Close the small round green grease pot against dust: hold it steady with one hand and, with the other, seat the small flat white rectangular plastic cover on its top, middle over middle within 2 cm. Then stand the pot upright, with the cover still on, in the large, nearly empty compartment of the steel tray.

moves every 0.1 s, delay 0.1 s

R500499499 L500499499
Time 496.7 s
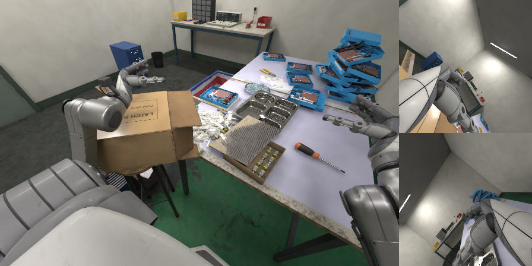C546 R598564330455497589589491545103t509490633i525612635m507613635r489613631e609632215 L458559380578496562562509422104t509510633i525388635m507387635r489387631e407637290

Li499500500m500502500
Li497500500m499521498r499511501
Li494500500m498547484r499545493
Li493500500m500558458r500563468
Lm501542454r501554444
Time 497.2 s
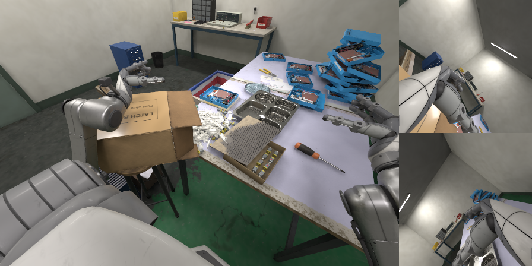C546 R598564330455497589589491545103t509490633i525612635m507613635r489613631e609632215 L458559380578496562562509422088t509510633i520388635m505424626r487418629e407637290

Li497500500m502518467r502525450
hold
Lm500501493r500500492
Lm500500495r500500497
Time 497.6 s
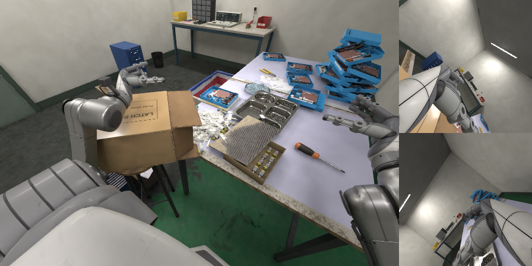C546 R598564330455497589589491545103t509490633i525612635m507613635r489613631e609632215 L458559380578496562562509422073t509510633i516388634m507453584r489457573e407637290

Ri499500500m500498500
Ri497500500m499479498r500489501
Ri494500500m498453484r499455493
Ri493500499m500442458r499437468
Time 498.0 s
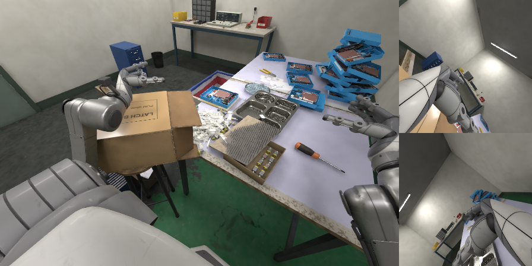C546 R598564330455497589589491545094t509490633i522612635m505589632r488596632e609632215 L458559380578496562562509422074t509510633i516388634m507453581r489457571e407637290

Rm501458454r500446443
Rm502482467r501475449
Rr501495476
Rm500499493r501499493
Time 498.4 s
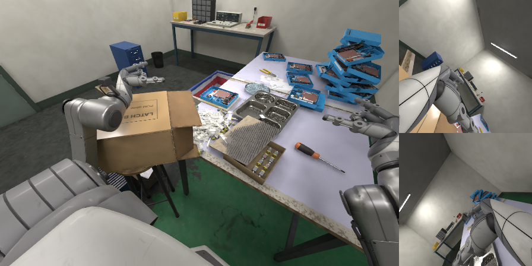C546 R598564330455497589589491545073t509490633i517612634m507547585r489543574e609632215 L458559380578496562562509422074t509510633i516388634m507453581r489457571e407637290

Rm500500495r501501497
hold
hold
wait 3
L498498498
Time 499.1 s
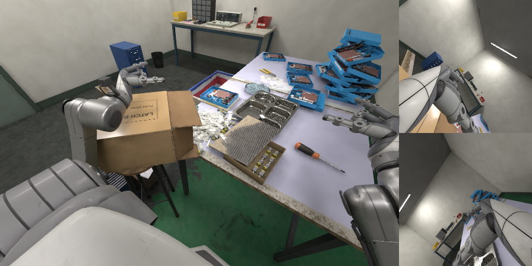C546 R598564330455497589589491545073t509490633i517612634m507547581r490544571e609632215 L458559380578496562562509422074t509510633i516388634m507453581r489457571e407637290

L495497498498500501500e486492500
R500499498 L492497497497499502500e474483500
L489496497496499502500e467477500
L487493497494499502500e461469501
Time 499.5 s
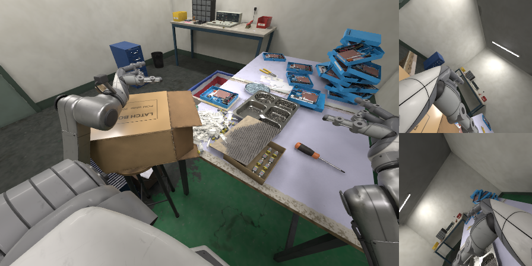C546 R598564330455497589589491545073t509490633i517612634m507547581r490544571e610632215 L455558379578500563563507423074t509510633i516388634m507453581r489457571e397631289

L488491496493499503500e456460502
L490490496492498504500e453451503
L492488496492498504500e454443504
L497487495491498504500e458436505
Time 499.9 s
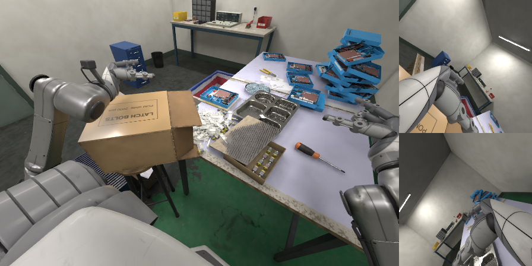C546 R598563330455497589589491545073t509490633i517612634m507547581r490544571e610632215 L450555378576511564565501424074t509510633i516388634m507453581r489457571e378610290

L502488495491498505500e464430507
L507489495491498505500e471427510
L511491495491497504500e480426514
L514493496491497504500e488429516
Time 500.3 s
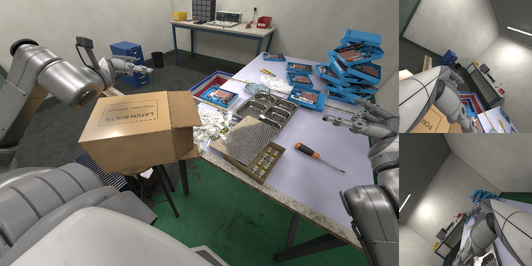C545 R598564330455497589589491545073t509490633i517612634m507547581r490544571e610632215 L452551377573523564567495426074t509510633i516388634m507453581r489457571e367587292

L517495496492498504500e496435517
L518498496493498504500e501443518
L518500496494498503500e506451518
L516501496495499502500e509459515
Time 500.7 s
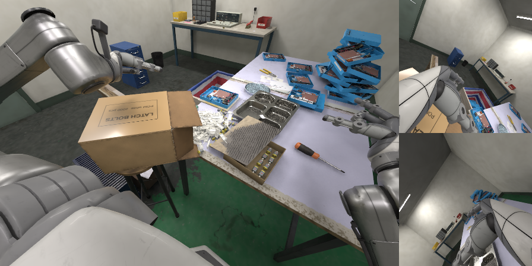C546 R598564330455497589589491545073t509490633i517612634m507547581r490544571e609632214 L460552376569535564570490429074t509510633i516388634m507453581r489457571e365554301

L513501496496499502500e508468512
L509501496497499502500e507479510
L505500497
hold
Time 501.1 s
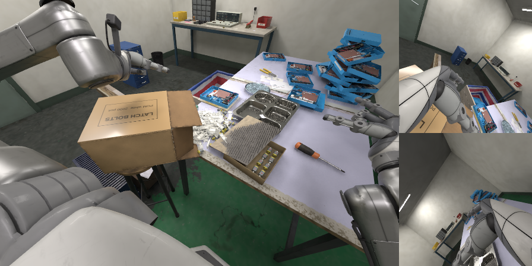C546 R598563330455497589589491545073t509490633i517612634m507547581r490544571e609632215 L464552375567540563571489431074t509510633i516388634m507453581r489457571e367544305

hold
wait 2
L501498498
L501497497
hold
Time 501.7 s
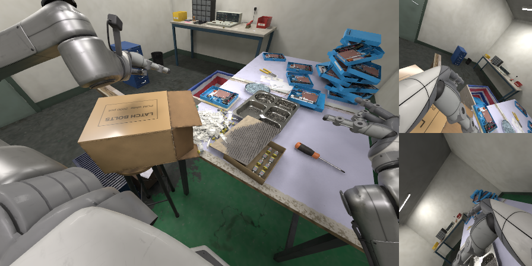C546 R598564330455497589589491545073t509490633i517612634m507547581r490544571e610632215 L464552374567540563571489431074t509510633i516388634m507453581r489457571e367544305

hold
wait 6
L500500499499500499500
L500501501
L500502503498499499500e502503505
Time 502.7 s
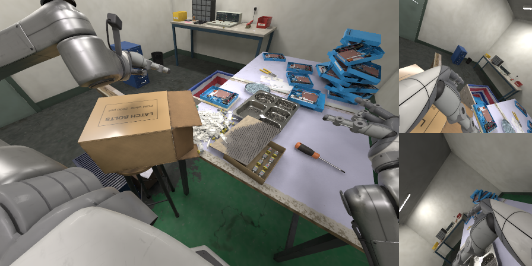C546 R598563330455497589589491545073t509490633i517612634m507547581r490544571e610632215 L464552375567540562571487431074t509510633i516388634m507453581r489457571e367544305

L500504504497499498500e504507507
L500505506497499498500e503509507
L501506507496499498500e503508508
L502508508495499497500e504508509
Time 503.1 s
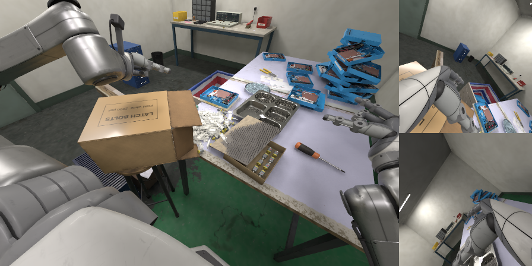C546 R598563330455497589589491545073t509490633i517612634m507547581r490544571e610632215 L464555378568541561572481433074t509510633i516388634m507453581r489457571e368548308

L503509509495499496500e506511511
L504510510494499496500e507513513
L506512511493499497500e508511515
L508513512493499497500e510511517
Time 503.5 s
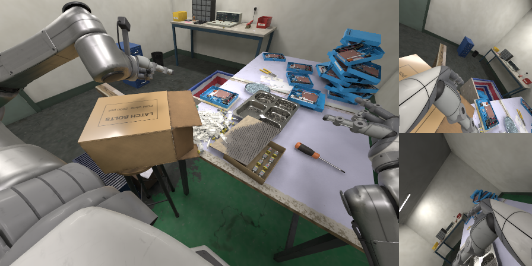C546 R598564330455497589589491545073t509490633i517612634m507547581r490544571e610632215 L466560383569543558572471437074t509510633i516388634m507453581r489457571e371553314

L511513512493500497500e511511518
Re500500501 L513514511492501497500e512512518
L515514512492501497500e514510519
L518514512492501498500e516509522
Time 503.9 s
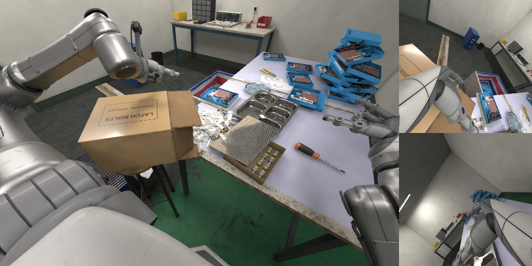C546 R598564330455497589589491545073t509490633i517612634m507547581r490544571e609632215 L471566388571546554570462440074t509510633i516388634m507453581r489457571e375557319

L520514511491501498500e518507523
L523514510491502499500e520507524
L525512510492503500500e521505524
L526510509492503501500e522500524
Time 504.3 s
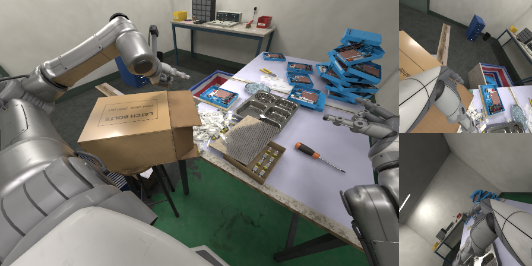C546 R598563330455497589589491545073t509490633i517612634m507547581r490544571e609632215 L480573393573551545568453444074t509510633i516388634m507453581r489457571e383560329

L526509508493502501500e525498524
L527508507494502502500e524496523
L527506506494503503500e525493522
L525503506494503504500e526489521
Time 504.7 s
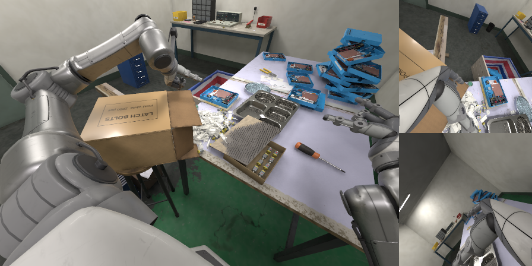C546 R598564330455497589589491545073t509490633i517612634m507547581r490544571e609632214 L493579397572559536568449447074t509510633i516388634m507453581r489457571e396558342

Re500501501 L524502506495502504500e525487519
Re499500501 L523500505496502505500e525485517
L520498505497502505500e524484515
L517496505498501505500e523481513
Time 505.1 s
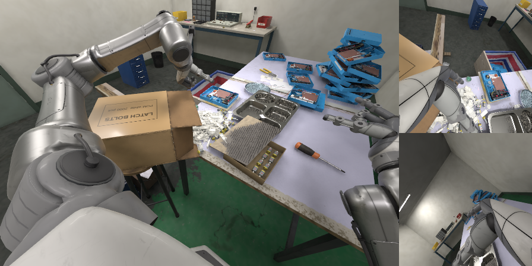C546 R598564330455497589589491545073t509490633i517612634m507547581r490544571e609632214 L503580400569566530570450449074t509510633i516388634m507453581r489457571e407552349

L515494505499500506500e521479511
L513493505499500506500e521482510
L511492505499500505500e519483508
L508491505500500505500e517481506
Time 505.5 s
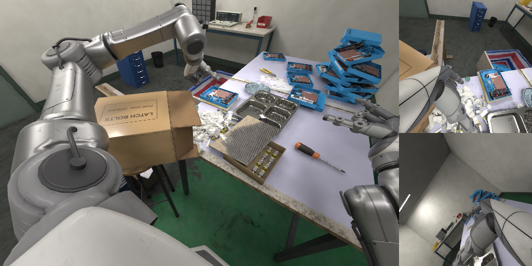C546 R598564330455497589589491545073t509490633i517612634m507547581r490544571e609632214 L509578403563573528574455450074t509510633i516388634m507453581r489457571e415543353

L505490504501499505500e515480504
L504490504501498505500e513482503
L503491504501498504500e513485503
L502491503501499504500e511487502
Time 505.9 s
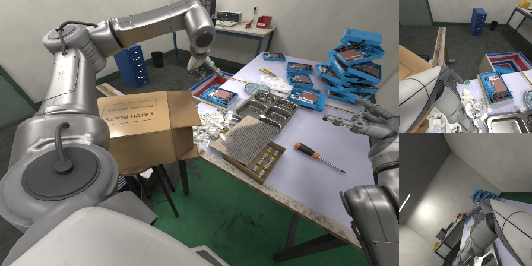C546 R598564330455497589589491545073t509490633i517612634m507547581r490544571e609632215 L510575405557576530578461451074t509510633i516388634m507453581r489457571e419536354

L501492503501499503500e509489501
L501493502501499502500e508491501
L501494501500499502500e506493501
L500496500
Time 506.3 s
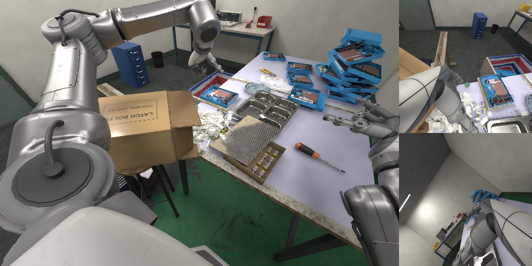C546 R598563330455497589589491545073t509490633i517612634m507547581r490544571e609632215 L511572407554578531580464452074t509510633i516388634m507453581r489457571e422531355

L500497499
hold
hold
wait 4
R497508511495501499500t500503501i499493502 L500506508500498503500t500497500i500505501
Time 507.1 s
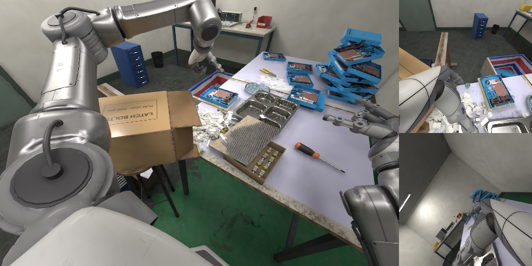C546 R598564330455497589589491545073t509490633i517612634m507547581r490544571e609632214 L510571407553579531580465452074t509510633i516388634m507453581r489457571e423529355

R494518523489503497500t501507501i499490502 L500513517499496505500t501493501i500509501
R493524532485504496500t502510501i500487501e505488528 L501518524499494507500t501491501i500511501
R492526537483505495500t502511500i500489500e505484534 L501520527499493508500t502490500i500510500
R491527538483505495500t501509499i500490497e502483538 L500522529498492508500t502490500i500510500
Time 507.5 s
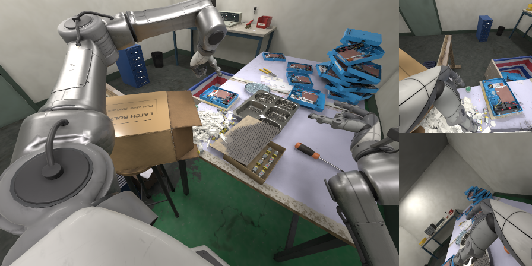C546 R595575343460518590591495541056t510500634i516598636m507547581r490544571e610628226 L510580418542584533587472459058t510500634i516400635m507453581r489457571e432532358

R490527537482505495500t502509498i500491494 L499524529498492509500t502490500i500511500
R490527538482505495500t502509495i500490491 L500527527499492509500t502490500i500511500
R490527539482504495500t502510492i500491491 L501529524499492509500t502490500i500505500
R490528538482504495500t503510490i501490494e491478542 L501533519499492509500t501497500i500505500
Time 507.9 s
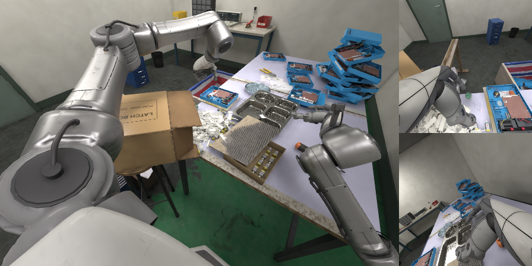C546 R591588361468544584593498536036t513513629i516584626m507547581r490544571e607621243 L510592430527590533594483471039t512488634i516413635m507453581r489457571e446538362

R491527538482505495500t502510493i501490497e488476542 L501536514499492509500t501497500
R491527539482505495500t502509496i501492499e483476543 L501537507499492509500t500498500
R490528539482505495500t501507499e481473543 L501538502499492509500
R491529538482505495500e486465541 L499535500500493507500t500498500
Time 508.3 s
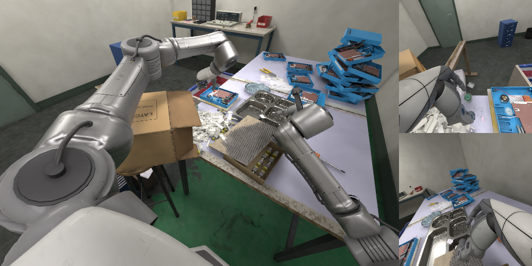C546 R587602378478567571596500529020t515524622i517574623m507547580r490544571e601610261 L509609434510594533598495483034t513485634i516415635m507453581r489457571e461547363

R494528536483505495500t501504500i500499500e483463540 L497532498500495506500t500499500i500504500
R497527530485505496500t499495501i501496499e476471534 L493527496t500493499i501510499m500500497r500499498
R498526524487504497500t500506498i502488496m500500497r499500498 L489521496t500499500i500499500m500500499r500499500
R501523518492502498500t501502500i500500501m500501500r500499500 L485515495500500500500m500500501
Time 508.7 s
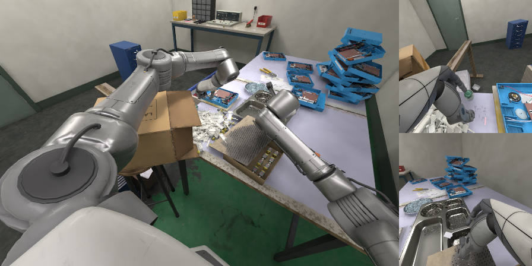C546 R585615391486582556597500523019t515524623i518572623m507547580r490544571e594599273 L507621434504594533599500488028t513481634i517421635m507453579r489456570e464552363

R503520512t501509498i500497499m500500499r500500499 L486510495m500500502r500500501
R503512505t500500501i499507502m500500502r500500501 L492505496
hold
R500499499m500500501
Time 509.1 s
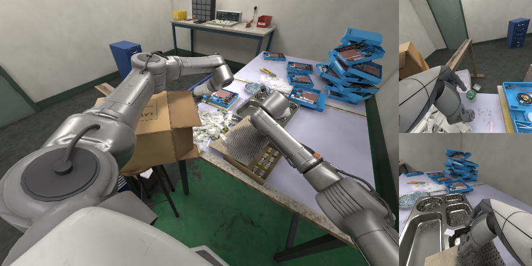C546 R587622395488585552597500522014t516530622i518572623m507547580r489544571e588596278 L502626433504594533599500488033t513483634i516415635m507453580r489456571e460555363

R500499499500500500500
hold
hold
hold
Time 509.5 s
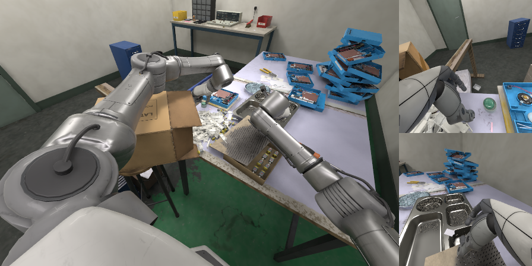C546 R586622396488585552597500522015t516529622i518574623m507547580r489544571e588596278 L502626433504594533599500488033t513483634i516415635m507453580r489456571e460555363

R499503509 L500503508500501500500
R499508519 L499508517500503500500
R498511524e475480519 L498512520500504500500
R498511524e474475520 L498514518500504500500
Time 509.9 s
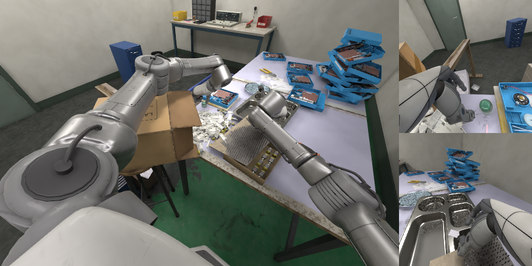C546 R586626403488585551597500522015t516529622i518574623m507547580r489544571e581591283 L502629439505595532599500484033t513483634i516415635m507453580r489456571e463557363

R499511519e473477518 L499516511500503500500
R501512512e473483514 L499517503501502500500
R501511504e480492508 L500514499
R500510499e486497504 L500511499
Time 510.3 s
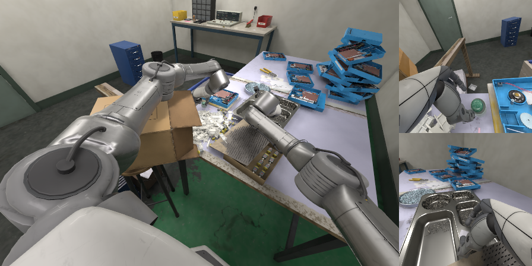C546 R586631410488585551597500522015t516529622i518574623m507547580r489544571e574585288 L502636443506595532598500481033t513483634i516415635m507453580r489456571e466561362

R501508497e489499503 L500508498
R501505497e491499502 L500505498
Re493499502
hold
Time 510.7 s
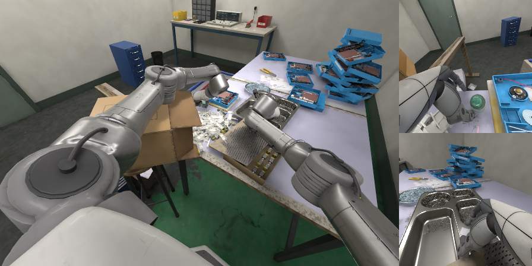C546 R586634410488585552597500522015t516529622i518574623m507547580r489544571e572585289 L502640443506595532598500481033t513483634i516415635m507453580r489456571e468564362

hold
Rt500499500
Ri499500500
Rt500498501
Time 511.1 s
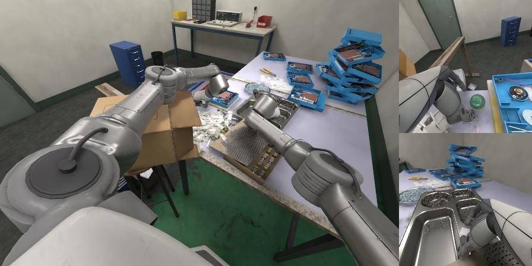C546 R586634410488585552597500522015t516529622i518573623m507547580r489544571e572584289 L502640443506595532598500481033t513483634i516415635m507453580r489456571e468564362

hold
hold
Rt501502501 Lt501496500i500503500
Rt501504500 Lt501494500i500505500
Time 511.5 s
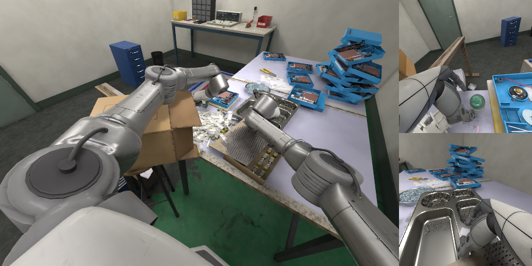C546 R586634410488585552597500522015t516529622i517573623m507547580r489544571e572584289 L502640443506595532598500481032t513482634i516416635m507453580r489456571e468564362

Li500505500
Rt501504500 Lt501496500i500505500
Rt501504501 Li500505500
Lt501497500i500505500
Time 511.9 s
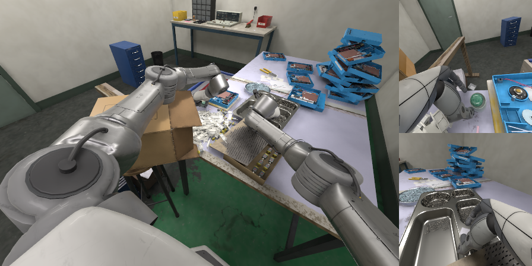C546 R586634410488585552597500522010t517534622i518573623m507547580r489544571e572584289 L502640443506595532598500481023t514477634i517422636m507453580r489456571e468564362

Rt501504501 Lt501497500i500505500
Rt501505500 Lt501497500i500505500
Rt501505500 Lt501497500i500505500
Rt501505500 Lt501497500i500505500
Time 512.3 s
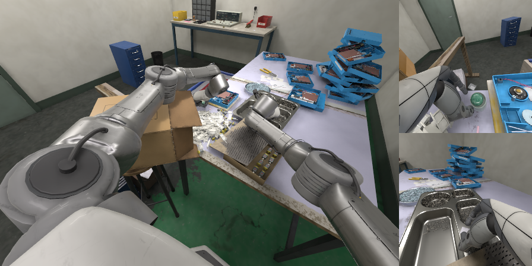C546 R586634410488585552597500522005t518538622i518573623m507547580r489544571e572584289 L502640443506595532598500481018t515474634i517427636m507453580r489456571e468564362

Rt501505500 L500499498t501497500i500506500
Rt501505500i500501501 Lt501496500i500506500
Rt500501500i500500501 Li500506500
Rt500502499i500497500m500500499r500500499 Lt500496501i500506500
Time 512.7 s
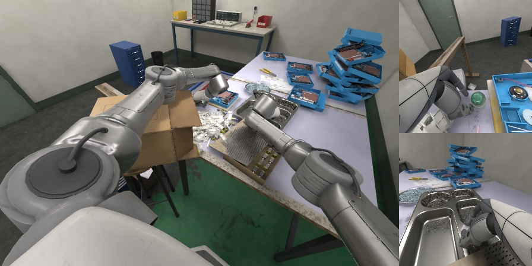C546 R586634410488585552597500522000t518543623i518573623m507547580r489544571e572584289 L502640443506595532598500481009t515469634i517435636m507453580r489456571e468564362

R500501497500500500500t500505497i500494498m500500496r500500497 Lt501497501i501506500
Rt501507497i501493498 Lt501496500i501506500
R499500496t501507497m500500496r500500497 Lt501494500i501506500
Rt501508497i501493498m500500497r500500497 Lt501494500i500505500
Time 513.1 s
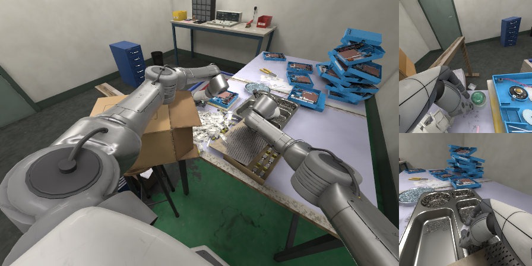C546 R586635410489585552597499522001t518543622i518573623m507547576r489544568e572585289 L502640443506595532598500481001t516465635i518441636m507453580r489456571e468564362

Rt501508497m500500497r500500497 Lt501495500i500504499
Rt501508497m500500497r500500497 Lt501494500
Lt501494500
Rt501507497m500500497r500501497 Lt501494500
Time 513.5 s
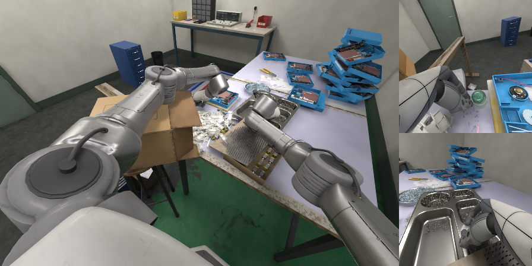C546 R586635410489585552597499522001t518543622i518573623m507547573r489544564e572585289 L502640443506595532598500481000t517459635i518444636m507453580r489456571e467564362

Lt501496498i501504499m500500499
Rt501507497m500500497r500501497 Lt501495498i501506498m500500497r500500497
Li501506498m500500496
Rm500501498r500501498 Lt501494498r500500497
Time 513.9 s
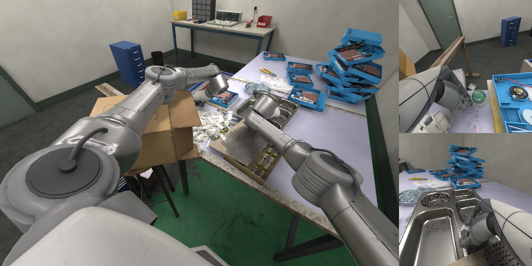C546 R586635410489585552597499522001t518543622i518573623m507547569r489545561e572585289 L502640443506595532598500481000t517458635i518445635m507453578r489456569e467564362

Lt500497499i500502500
Lt498509500i499489501m500500501r500500501
Lt496522500i498476501m500500503r500500503
Lt496524500i498472501m500500504
